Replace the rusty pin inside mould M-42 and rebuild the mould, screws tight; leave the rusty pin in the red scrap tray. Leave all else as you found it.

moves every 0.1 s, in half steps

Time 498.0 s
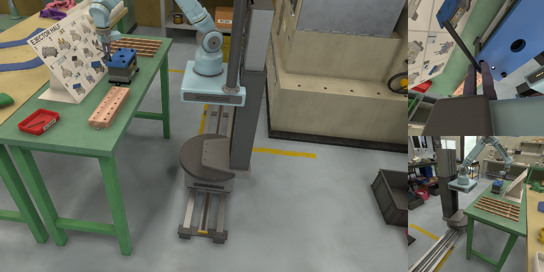C540 R388662593497600499581503559009e456563600

R508506507501520496500
R509506505501520496500
R500500500500496500500
hold
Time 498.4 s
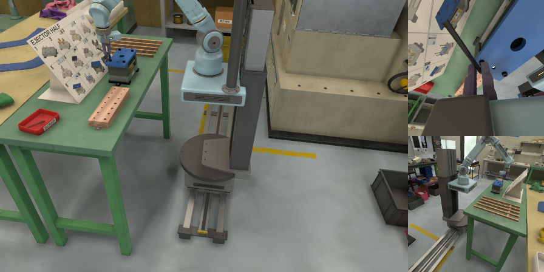C540 R388662593497600499581503559009e456563599

hold
R501500503
hold
R501500503500498500500
R504500501501484498500
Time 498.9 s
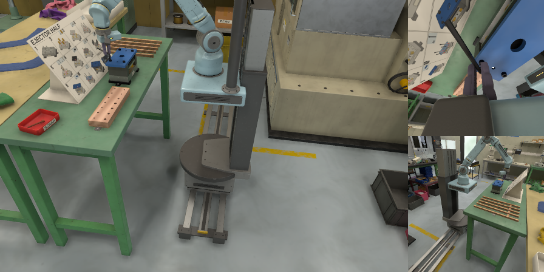C540 R388662593497600499580503560008e456563600

R504500501501476496500
hold
hold
R501500498500486500500
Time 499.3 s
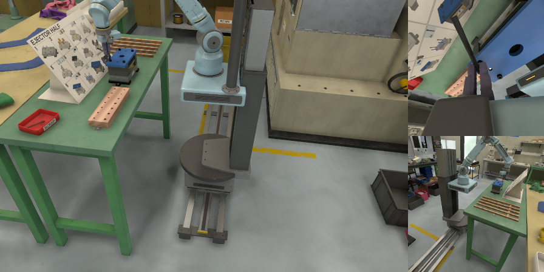C540 R389662593499600499572501569006e456563601

R501500498500472500500
R499500497498482499500
hold
R499498497500498500500
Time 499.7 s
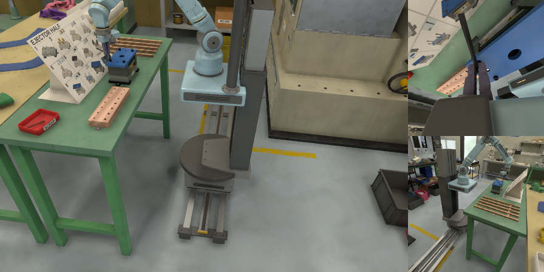C540 R389662593500600499562501578005e455563602

hold
hold
R499494497
R500486500499498502500
